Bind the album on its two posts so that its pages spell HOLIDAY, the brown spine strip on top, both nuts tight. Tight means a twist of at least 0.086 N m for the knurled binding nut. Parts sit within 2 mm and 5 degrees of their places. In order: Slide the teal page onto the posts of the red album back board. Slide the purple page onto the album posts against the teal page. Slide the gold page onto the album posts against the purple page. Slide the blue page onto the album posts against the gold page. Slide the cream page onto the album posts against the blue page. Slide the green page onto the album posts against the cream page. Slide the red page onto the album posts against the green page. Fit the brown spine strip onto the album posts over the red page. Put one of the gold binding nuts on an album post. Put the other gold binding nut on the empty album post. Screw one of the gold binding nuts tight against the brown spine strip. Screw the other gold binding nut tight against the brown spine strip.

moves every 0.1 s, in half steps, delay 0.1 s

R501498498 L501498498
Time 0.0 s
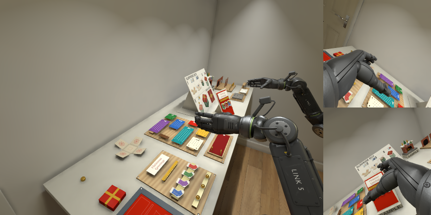C525 R640559465405524481478490597081t513490603i518589604m503590605r489590602l476588586e731608425 L545561368484527595599501516081t513510603i518411604m503411605r489410602l476412586e586598272

R501496498 L501496498
R501486498e500488500 L501486498e500488500
R501474498e501474498 L501474498e500474500
R503458499e501460498 L503458499e500460500
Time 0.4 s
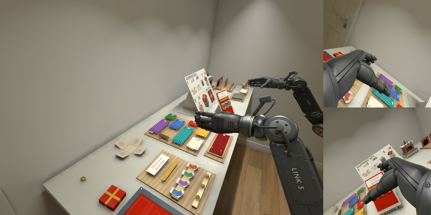C525 R640558465405524481478490597081t513490603i518589604m503590605r489590602l476588586e731607426 L545560368484527595599501516081t513510603i518411604m503411605r489410602l476412586e586597272

R503448499e499452502 L503448499e497452501
R503436499e498444511 L501436498e492444504
R501440498e497446508 L501440498e493446503
R501446498e499448504 L501446498e497448501
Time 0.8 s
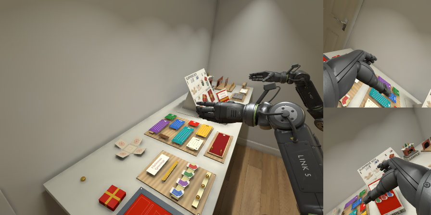C525 R640548465405524481478490597081t513490603i518589604m503590605r489590602l476588586e730599426 L545550368484527595599501516081t513510603i518411604m503411605r489410602l476412586e585588273

R501450498e500452500 L501450498e500452500
R501450498e500450500 L501450498e500452500
R501450498e500450500 L501450498e500452500
R501450498e500450500 L503450499e500450500
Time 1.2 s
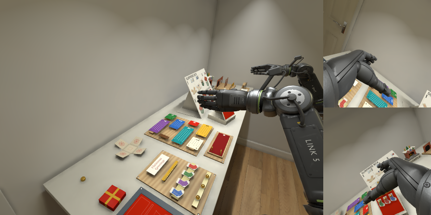C525 R640539465405524481478490597081t513490603i518589604m503590605r489590602l476588586e730589427 L545540368484527595599501516081t513510603i518411604m503411605r489410602l476412586e585579273

R503450499e500450500 L503450499e500450500
R504450498e501452498 L502450497e500452500
R502452497e501454498 L502452497e503454499
R501452498e498454499 L501452498e502454501
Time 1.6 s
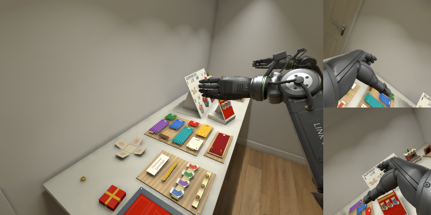C525 R640530465405524481478490597081t513490603i518589604m503590605r489590602l476588586e731580427 L545531368484527595599501516081t513510603i518411604m503411605r489410602l476412586e585570273

R501450498e498452499 L503450499e500452500
R501450498e501450498 L501450498e500450500
R501454498e501452496 L501454498e504452498
R501462498e502456489 L501462498e509456497
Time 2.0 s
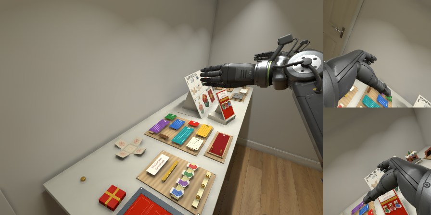C525 R640521465405524481478490597081t513490603i518589604m503590605r489590602l476588586e730571427 L545523368484527595599501516081t513510603i518411604m503411605r489410602l476412586e585561273

R503476499e501470491 L501476498e507470497
hold
hold
R501498498
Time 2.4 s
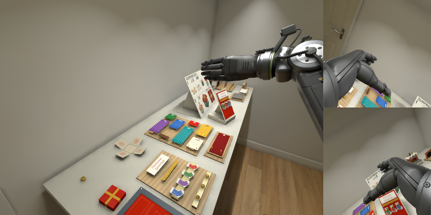C525 R640517465405524481478490597081t513490603i518589604m503590605r489590602l476588586e731565425 L545519368484527595599501516081t513510603i518411604m503411605r489410602l476412586e587555272

L503496499
hold
hold
L502498497 B502501501
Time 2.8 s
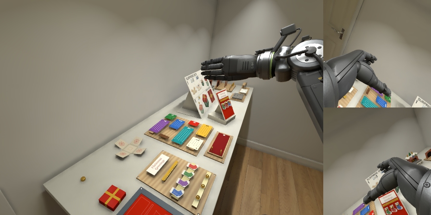C525 R640517465405524481478490597081t513490603i518589604m503590605r489590602l476588586e731566425 L545519368484527595599501516081t513510603i518411604m503411605r489410602l476412586e586555272

B510504504
B522510510
B534515515
B543520519
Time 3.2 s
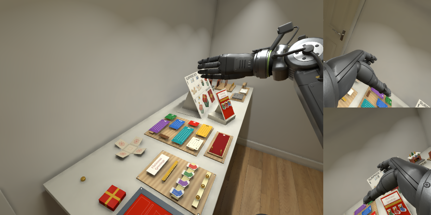C525 R633517466405523479476490597081t513490603i518589604m503590605r489590602l476588586e725565427 L540518367482527595598502518081t513510603i518411604m503411605r489410602l476412586e583555272

B549523522
B552524524
B551523523
B546521521
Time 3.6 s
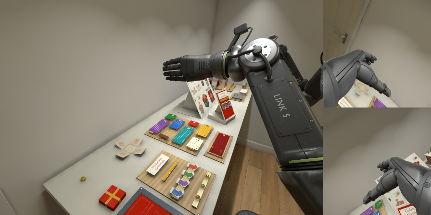C525 R598517469407524473470490595081t513490603i518589604m503590605r489590602l476588586e697565436 L513519364476527593597501525081t513510603i518411604m503411605r489410602l476412586e565555272

B538517517
B528512513
B516507507
hold
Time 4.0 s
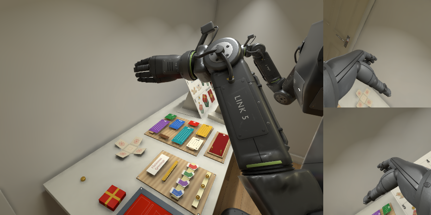C525 R575517470408524468465490593081t513490603i518589604m503590605r489590602l476588586e674566442 L495519360471527592596501529081t513510603i518411604m503411605r489410602l476412586e551555271

hold
hold
hold
hold
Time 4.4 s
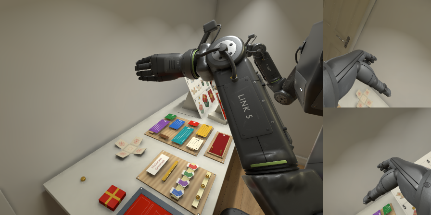C525 R577517470408524468465490593081t513490603i518589604m503590605r489590602l476588586e672566442 L497518360471527592596502530081t513510603i518411604m503411605r489410602l476412586e550555271

hold
hold
hold
hold
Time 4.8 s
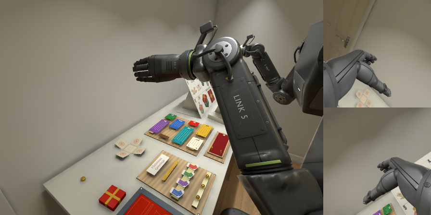C525 R576517470408524468465490593081t513490603i518589604m503590605r489590602l476588586e672565443 L495519360471527592596501530081t513510603i518411604m503411605r489410602l476412586e550555271

hold
hold
E501501
E515510
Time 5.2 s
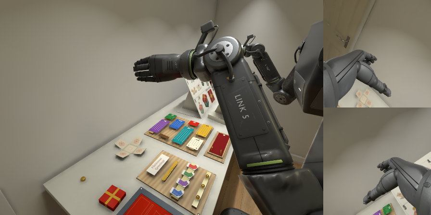C525 R576517470408524468465490593081t513490603i518589604m503590605r489590602l476588586e672565443 L496519360471527592596501530081t513510603i518411604m503411605r489410602l476412586e549555271

E537525
E557538
E558539
E540527
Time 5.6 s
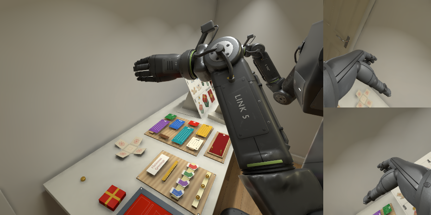C525 R576517470408524468465490593081t513490603i518589604m503590605r489590602l476588586e672565443 L496519360471527592596501530081t513510603i518411604m503411605r489410602l476412586e549555271

hold
hold
hold
hold
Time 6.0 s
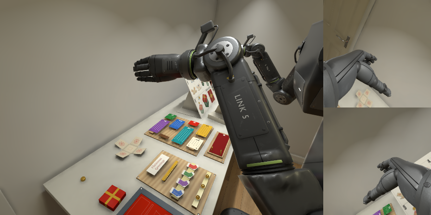C525 R576517470408524468465490593081t513490603i518589604m503590605r489590602l476588586e672565443 L496519360471527592596501530081t513510603i518411604m503411605r489410602l476412586e549555271

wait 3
Ri499500500m500493500r500498500
Ri497500500m500474495r500479500l501492504
Ri496500500m501455478r501454487l503466504
Ri496500500m502457461r502450465l506448486
Rm501474464r502467455l505456465
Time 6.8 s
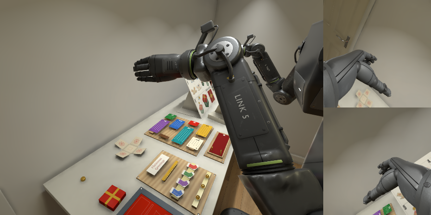C525 R576517470408524468465490593073t513490603i515589604m504562599r490567601l477576591e672565443 L496519360471527592596501530081t513510603i518411604m503411605r489410602l476412586e549555271

Rr501490469l503479463
Rm501498492r501499486l500497479
Rl500500493
Rm500500499r500499497
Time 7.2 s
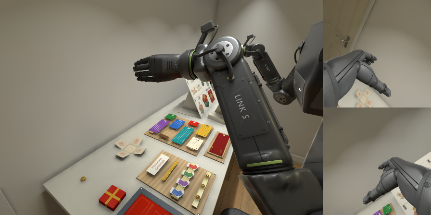C525 R576517470408524468465490593060t513489603i513588604m505536563r491535558l482532554e672565443 L496519360471527592596501530081t513510603i518411604m503411605r489410602l476412586e549555271

R498496494495498503500l500500497
R493490486484492513500e496504498
R486480471466486525500l500500498e492506496
R480466458446478538500e488510493
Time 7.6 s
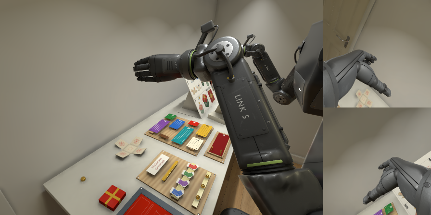C525 R575516469408520466464493593060t513489603i513588604m505536562r492534555l482533551e671566442 L496519360471527592596501530081t513510603i518411604m503411605r489410602l476412586e549555271

R477452450425468549500e483512489
R479440447404458558500e477516487
R486430454380448565500e473518482
R496424469359440569500e468520480
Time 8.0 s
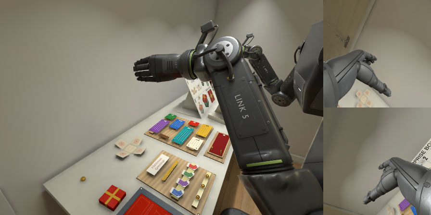C525 R571507460416476450446519582060t513489603i513588604m505536562r492534555l482532550e668568441 L496519360471527592596501530081t513510603i518411604m503411605r489410602l476412586e549555271

R506428494336430572500e466522477
R507442522320418573500e460524476
R501470549304406574500e455524472
R487510571293398574500
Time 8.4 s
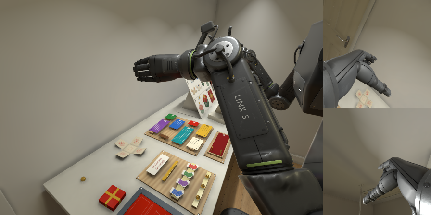C525 R572492459460410485409538516060t513489603i513588604m505536562r492534555l482532550e662572437 L496519360471527592596501530081t513510603i518411604m503411605r489410602l476412586e549555271

R466556575284392572500
R438600562279392571500e452520467
R410638535278396570500e454514473
R391664495276406563500e454512473
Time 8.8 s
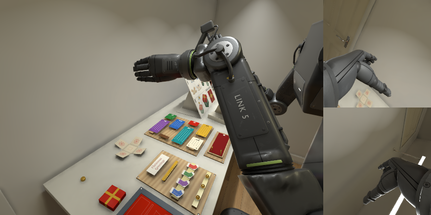C525 R567500475474446580424460449060t513489603i513588604m505536562r492534555l482532550e653576430 L496519360471527592596501530081t513510603i518411604m503411605r489410602l476412586e549555271

R377680444277418553500e452510474
R366686391293428528500e456502491
R368684357330436497500e463490520
R390676347372440469500e473480546
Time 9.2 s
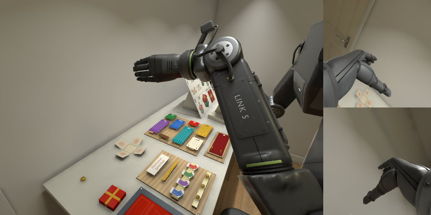C525 R543535467431544557462410524060t513489603i513588604m505536562r492534555l482532550e644578425 L496519360471527592596501530081t513510603i518411604m503411605r489410602l476412586e549555271

R426666357403446454500e479474559
R464652375421454449500e485472560
R492636397434466447500e489472555
R511616419447476451500e490474547
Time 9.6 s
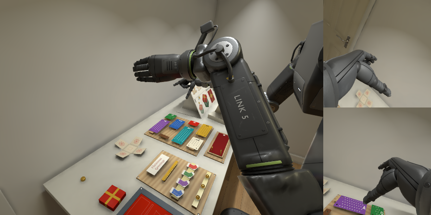C525 R527567439438577489432454557060t513489603i513587604m505536562r492534555l482532550e640575433 L495519360471527592596501530081t513510603i518411604m503411605r489410602l476412586e549555271

R520592439460482457500e491478537
R523568459470488465500e493482529
R520544475480492477500e494488520
R511522488490496488500e496492512
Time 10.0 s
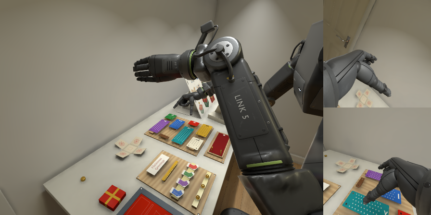C525 R530586425463583459418492556060t513489603i513587604m505536562r492534555l482532550e638571439 L495519360471527592596501530081t513510603i518411604m503411605r489410602l476412586e550555271

hold
hold
hold
R503498501
